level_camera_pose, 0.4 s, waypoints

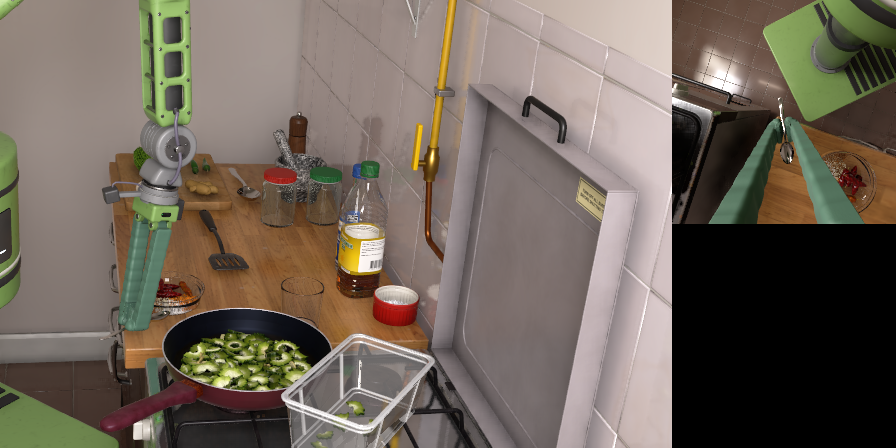R -277 856 1623, -14 98 -12, -64 0 77, 4. Camera 906, 3 37 93, 100 -9 0
R431714656486598488436500577004

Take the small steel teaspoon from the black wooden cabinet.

R431717656485598488436500577000
